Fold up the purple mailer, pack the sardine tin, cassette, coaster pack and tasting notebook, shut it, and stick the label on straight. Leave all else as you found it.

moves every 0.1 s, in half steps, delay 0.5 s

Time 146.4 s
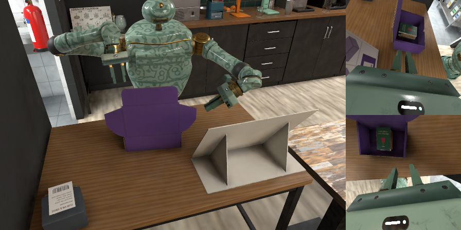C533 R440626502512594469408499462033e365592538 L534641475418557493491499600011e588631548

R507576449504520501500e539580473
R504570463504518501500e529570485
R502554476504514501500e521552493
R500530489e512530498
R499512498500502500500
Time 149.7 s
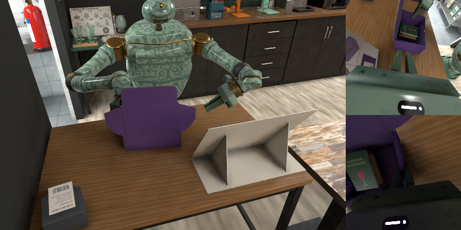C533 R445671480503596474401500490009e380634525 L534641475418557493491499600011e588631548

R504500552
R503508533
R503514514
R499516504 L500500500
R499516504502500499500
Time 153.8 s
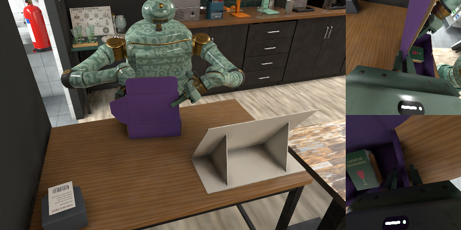C533 R446668500502596474400500492033e375629527 L498641484418557493493503600007e580638543

R471486496497464486500
R471486496497464486500
R471486496497464486495
R470486494497466486500
R472486493495466487500
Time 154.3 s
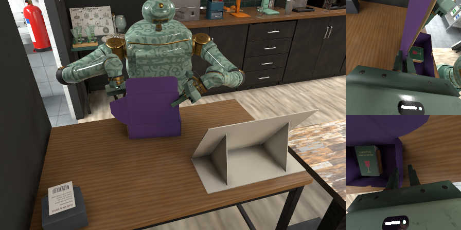C533 R440658499517595475405509469025e366629535 L498641484418557493493503600007e580638544

R473486490493466487500
R476486487493466487496
R479484484493466486500
R483484481490468484500
R487486475488468485500
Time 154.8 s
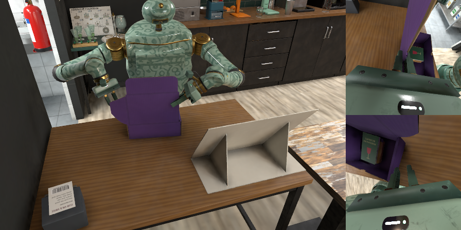C533 R432655497537591482422519440020e357630546 L498641484418557493493503600007e580638544

R489486470486470484500
R494486464484472485500
R496486459481472483497e524528479
R500484458481472481500
R500486458481474481497
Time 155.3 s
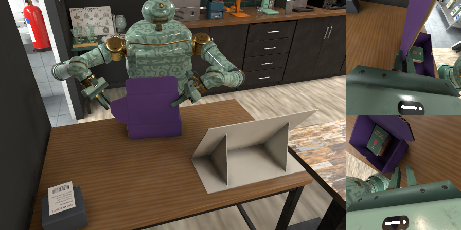C533 R426651493553584490447523418016e354630550 L498641484418557493493503600007e580638544

R499486456481474483500
R499484456481474483500
R500484458481474483500
R504486463483474483500
R517488471486480486500
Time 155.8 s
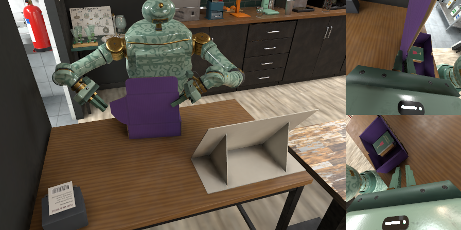C533 R425647483567574494475516405013e359636546 L498641484418557493493503600007e580638544

R531490480490486489500
R549494493494492494500
R559498504497498499500
R544500522498506501500
R519500536498514501511
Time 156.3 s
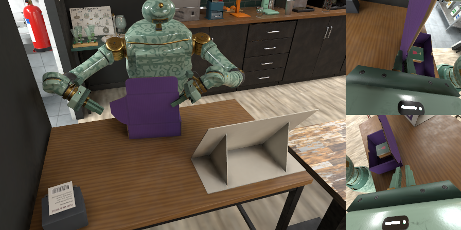C533 R425643472579561501500502400012e368639536 L498641484418557493493503600007e580638544

R503500544500522500500
R501500544501524497540
R516502539501516497540
R530502530500504500524e498516511
R543500521500494500500e516514490
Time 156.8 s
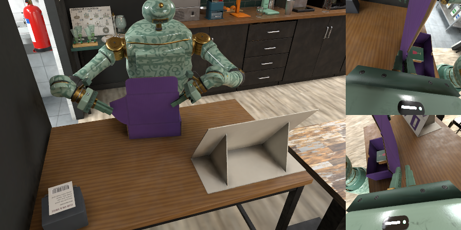C533 R436642471582557503506497400012e374642533 L498641484418557493493503600007e580638544

R548500517500490500496e523510481
R551500512501490502500
R550500510501488502483
R549500506500488500500
R541498502499490498481
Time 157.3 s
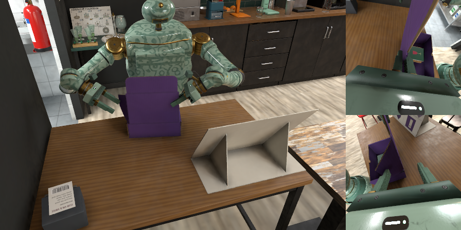C533 R439643481582557490491496401074e366647542 L498641484418557494495503600007e579638543

R529498498500492500500
R518498496500494500481
R511500494500496500500
R511500494500498500490
R508500493500498500490
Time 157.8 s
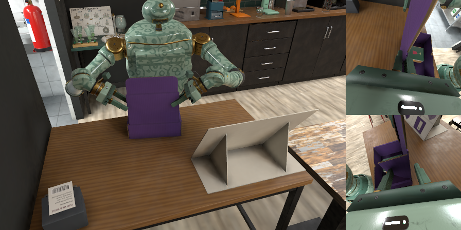C533 R452643484582558499501497400056e373648536 L498641484418557493493503600007e580638544

R508500493498498501494
R504500494498498501495
hold
hold
hold
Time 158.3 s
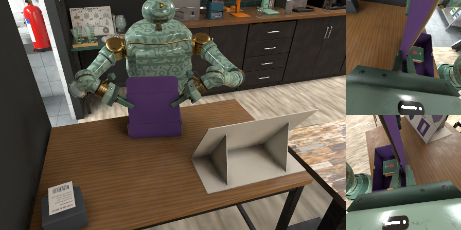C533 R456643482582558503506497400011e377647533 L498641484418557494494503600007e580638544

L496500506500496500517
L494500513500494500540
R503500501 L499500515500494500500
L505498515500494500514
L522498513500494500500
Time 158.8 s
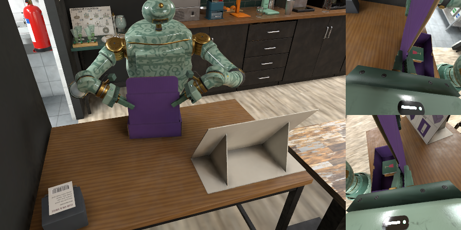C533 R457643481582558505508497400007e379647531 L499641484418557493493503600007e580638544

L538498512500494500507
L557500510500496500500
L568498506500496500496
L575492503502498499500
L576480498502502495476
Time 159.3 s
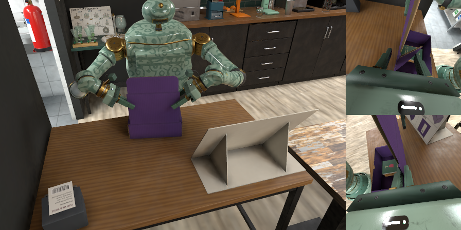C533 R457643481582558505508497400006e379647531 L498641486419557490490503599062e582639546

L562452489503506490500
L545426478505508485481
L523416470506508481500
L508420468506506475496
L489432468504504469500
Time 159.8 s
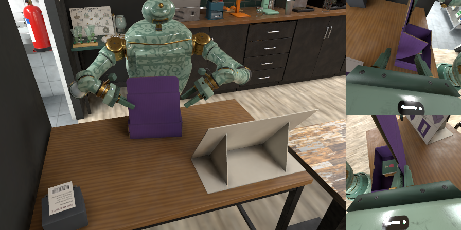C533 R457643481582558505508497400006e379647531 L513640488419557487486503599065e591638553

L471442466503502467496
L456452465502502465500
L446458466502500465500
L432470475501500472500
L416482485500500481500
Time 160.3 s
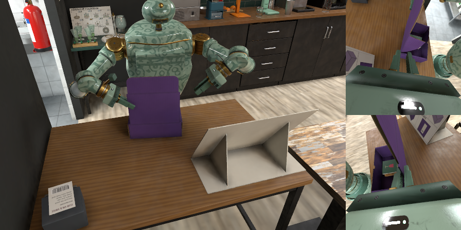C533 R457643481582558505508497400006e379647531 L524623482427568494492500600017e588620545

L402494493
L395502497499498496503
L412504510
L434502524
L455500535
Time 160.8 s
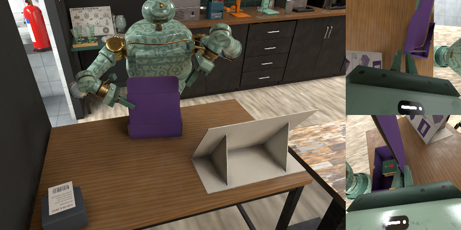C533 R458643481582558504508497400006e379647531 L512611474449586497493499600013e566598534

L471502542501500502538
L485512541
L491522539501502502523
L494534532
R501496497501504497495 L496546525
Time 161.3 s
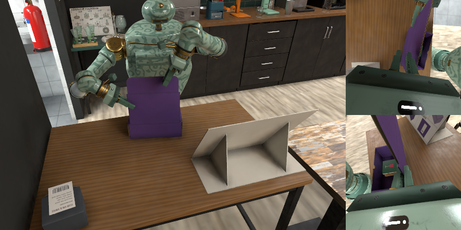C533 R457643481582558505508497400006e379647531 L490611475454589497492500600016e551595531

R501496497501504497495 L498552518e527528503
L499552515499500498490e522528503
R500496500 L500548513
L500544511
L498530507
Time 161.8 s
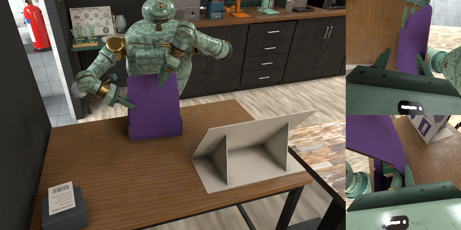C533 R457643481581558505509496400009e379647531 L485614485453588497493500600066e558599532

L499514504
hold
hold
R499496504502504499515
R500498511502506499538
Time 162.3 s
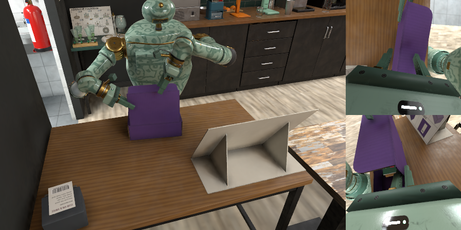C533 R457643481581558504509496400008e379647532 L485626489453588497492500600056e563606532

R499498515502508499500
R495500515500508500520
R480500509500506500500
R463498505499506498508
R449498501
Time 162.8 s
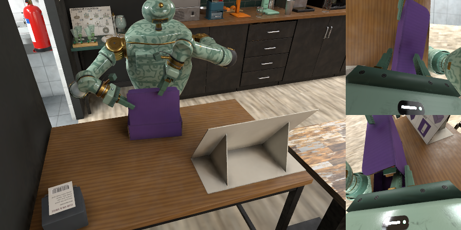C533 R457643482582558504508496400025e379647532 L485627489453588497493500600057e563607532

R438500499500504500500
R427500496e467492527
R422498496
R448500497
R480500499
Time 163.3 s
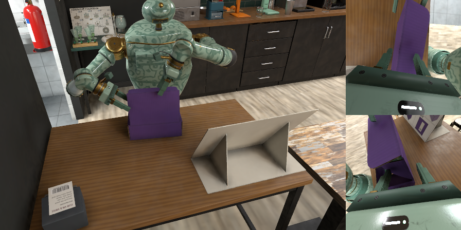C533 R452643484582557499501496400068e374648536 L485627489453588497493499600057e563607532

R500500500
hold
hold
L503522514498498501500
L502538529498494501500
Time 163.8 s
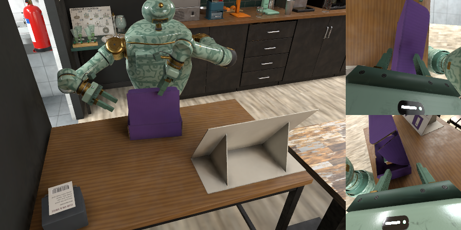C533 R436643483582557498500496400068e365645543 L485627489453588497493499600057e563607532

L505548537497494499500
L505546537497494497506
L505548537493494498500
L502546535489492498504
L501548533486492496500
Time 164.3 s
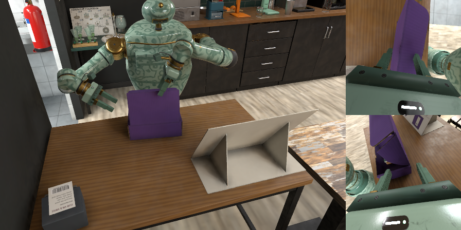C533 R436643483582557498500496400068e365645543 L485629491452588496492500600057e564608532

L501550527484492497506
L502556523484490497500
L500552519482490498506
L503550514484490497500
L501542510486492496495
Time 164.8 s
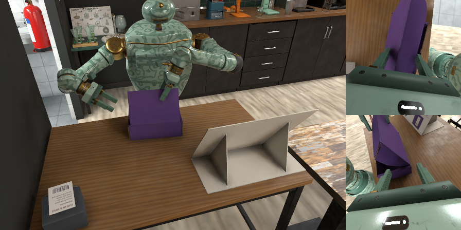C533 R436643483582557498500496400068e366645543 L485640501454588487485507599069e573615535

L502538512490494497500
L500528517496496499490
L499518522504500501500
L496508525513504502500
L495502521524510502500
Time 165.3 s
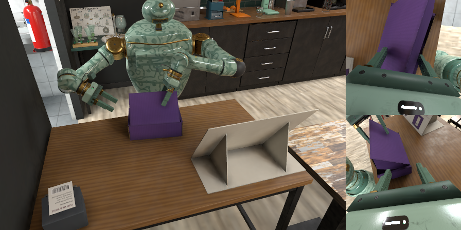C533 R436643483582557498500496400068e366645543 L485653506457585470477522595082e577623538

L495498515530516502497
L494494513533518503500
L494496513534518505500
L496504512532516506500
L499514509527514503500
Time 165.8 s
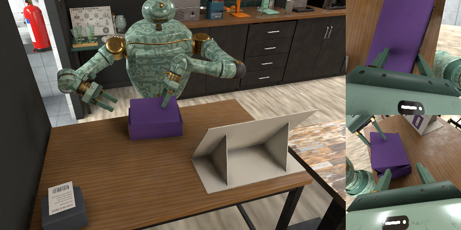C533 R436643483582557498500496400068e366645542 L485657510457585470477522595070e578626539

L498520507518510502500
L498522507
L499520504
L499518503502500499500
L501512502
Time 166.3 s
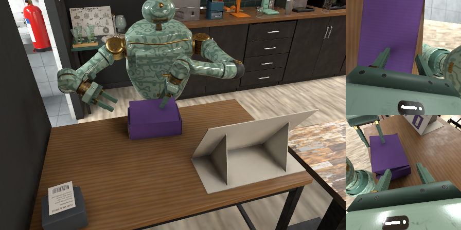C533 R436643483582557498500496400068e366645543 L484657513452588502491494599069e576625538

hold
L501502502
hold
hold
L501464502
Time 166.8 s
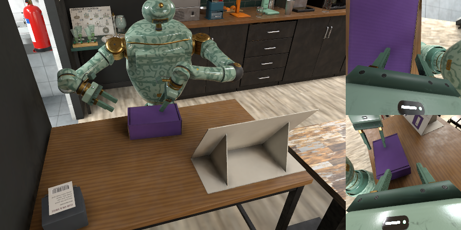C533 R436643483582557498500496400068e365645543 L484662514452587508495488599069e575629538

L501428502
L499408503
L499416503
L499446503
hold
L500498500
hold
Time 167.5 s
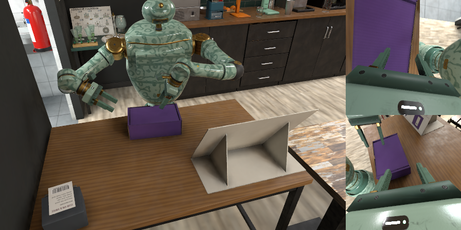C533 R436643483582557498500496400068e366645543 L484655514452587508495488599069e575624538

hold
hold
B501501499
B504504496
B508510492
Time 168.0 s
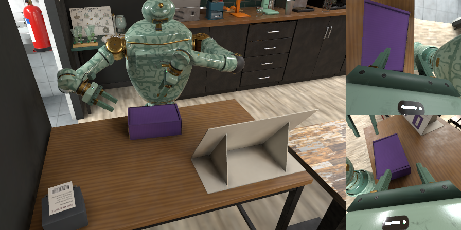C533 R436643483582557498500496400068e366645543 L484644515452587509495487599069e575616536

B512515487
B515519483
B518522480
B520525478
B521526478
B521525478
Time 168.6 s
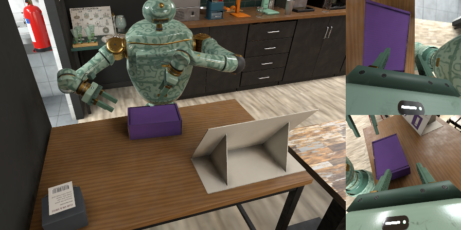C533 R436643482582557497499496400068e367645542 L485644513452588509496487599069e576616534

B520524479
B517521481
L501498502 B514518485
B511513489
B507508493
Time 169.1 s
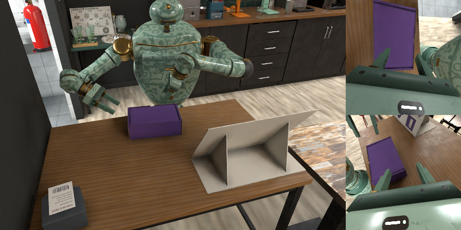C533 R439643477581557491492496400068e374645543 L490644505453587513503487599069e582616519

hold
hold
hold
hold
R492498477488506508497
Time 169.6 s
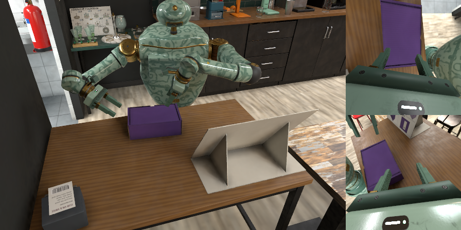C533 R441643473581558486486496401068e380645542 L493644497454587515509487599069e586616506

R485496457476512517493
R481496447471514521500
R481496447471514521497
R481494445472514523500
R481494445470514523497
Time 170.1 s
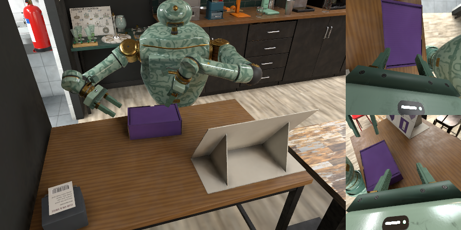C533 R441643473581557486485496401068e380645542 L493644497454587516510487599069e586616505

R481494445469516522500
R481494445469516522496
R481492447469514522500e524518485
R481492447469514522497
R479492448471516521500
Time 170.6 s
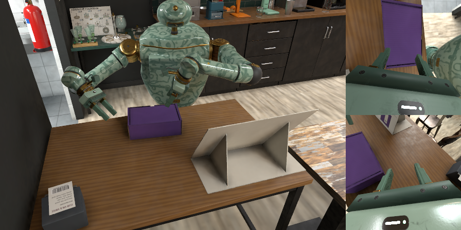C533 R437642460567564464478471407058e383645538 L493644497454587516510487599069e586616505

R479492448471516521497
R479490448470514523500
R479490448470514523496
R479490448469516522500
R479492448469516522497
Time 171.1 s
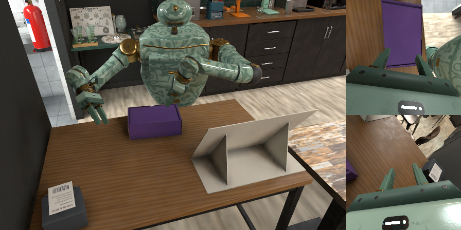C533 R432641445549563439475443422048e388649534 L493644497454587516510487599069e586616505

R477492449469514522500e531524491
R476494451471514521496
R474496450471514521500
R472500451471514521500
R466508453473514518500
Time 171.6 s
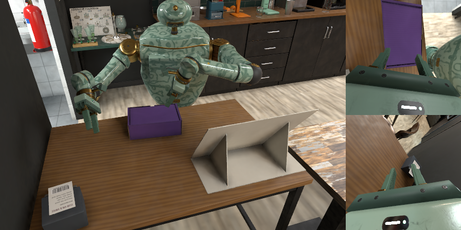C533 R426639431528552419480421442041e394653531 L493644497454587516510487599069e586616505

R459518455474512518500
R443534459478510516500
R434546464483508512500
R452534479490506508500
R481514494
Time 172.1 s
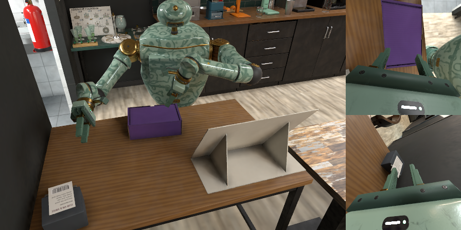C533 R419638417510533406490406466034e401657529 L493644497454587516510487599069e586616505

hold
hold
hold
R501532496
R502564493
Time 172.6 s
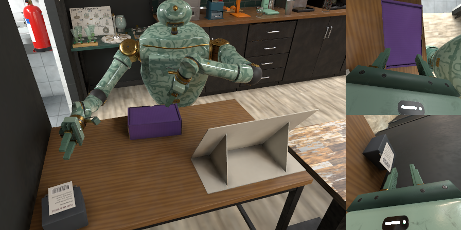C533 R406646407499518402500402482034e401659530 L493644497454587516510487599069e586616505

R502576489
R502564487500500500497
R502546482
R501530478
R501516472
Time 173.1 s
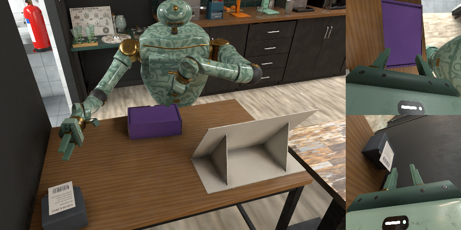C533 R406648407499518402500402482034e402659530 L493644497454587516510487599069e586616505

R500510470
R498506471
R498506471500502500497
R500504470
R501504472500500500500
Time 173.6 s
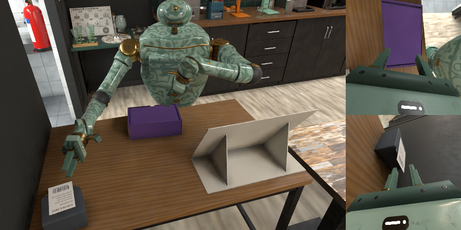C533 R406664402499518402500402482031e406661528 L493644497454587516510487599069e586616505

R498502484
hold
R500498500
R500498500500500500486
hold
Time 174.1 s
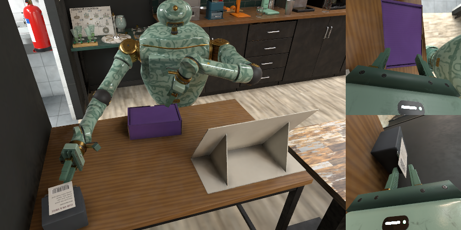C533 R406666394498518402500402482028e410654520 L493644497454587516510487599069e586616505

R501498502
hold
hold
hold
R501498502500500500486
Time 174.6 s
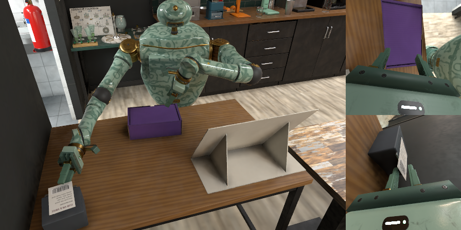C533 R406667392498517402500402483014e411650518 L493644497454587516510487599069e586616505

hold
hold
hold
hold
hold
hold
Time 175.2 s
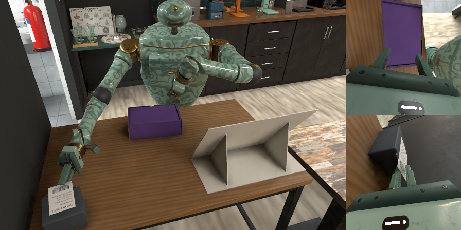C533 R406667392498518402500402482002e411650518 L493644497454587516510487599069e586616505

hold
R501480502
R501462502
R501448502
R499442504
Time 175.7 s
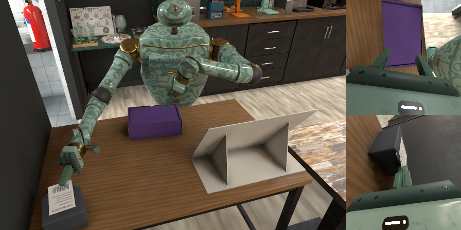C533 R406666392498517401501401483000e411650518 L493644497454587516510487599069e586616505

R500434511
R500432517e486506509
R501452515e494506506
R500480506e499502503
Re498500501
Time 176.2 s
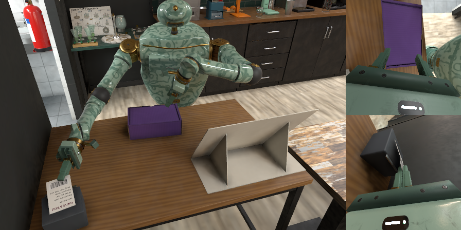C533 R406659392498517402500402483000e410650518 L493644497454587516510487599069e586616505

hold
hold
hold
R501474533
R502450565
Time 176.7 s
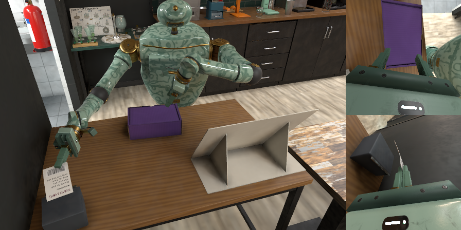C533 R406648394498518402500402482000e407650520 L493644497454587516510487599069e586616505

R500438583
R501438580
R502440578
R502438578
R501438580
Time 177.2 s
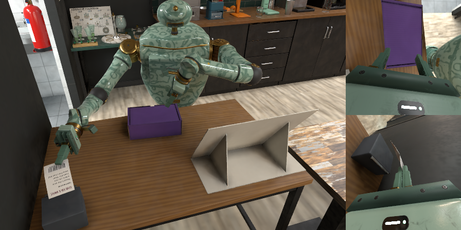C533 R406645398498518402500402482000e405652521 L493644496454587516510487599069e586616505

R501438580e468496535
R501438580e468492530
R501438580
R501442580
R501442574
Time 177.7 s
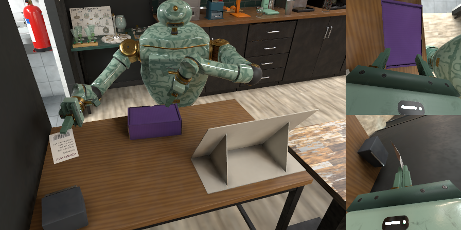C533 R407629419498517402500402483000e395656533 L493644497454587516510487599069e586616505

R502462548
hold
hold
R500500500
B500500499
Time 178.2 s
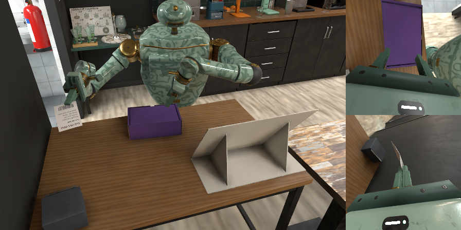C533 R407613440498517402500401483000e385653542 L493644497454587516510487599069e586616505

B495501492
B486503478
B475505463
B466507449
B459509438
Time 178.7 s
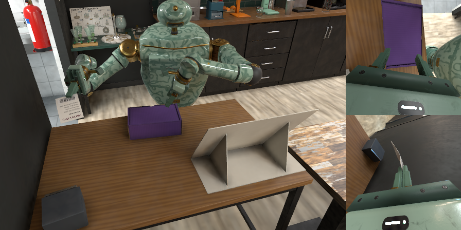C533 R407610444498518402500402482000e382651544 L493644497454587516510487599069e586616505

B454511431
B452512427
B452512428
B455511431
B460509439
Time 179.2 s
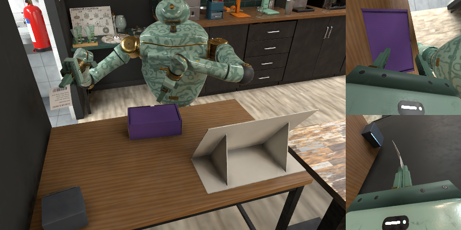C533 R390610468486518403498402483000e379651565 L482644510456587521522487597069e578616506

B467507450
B476504465
B487502480
hold
hold
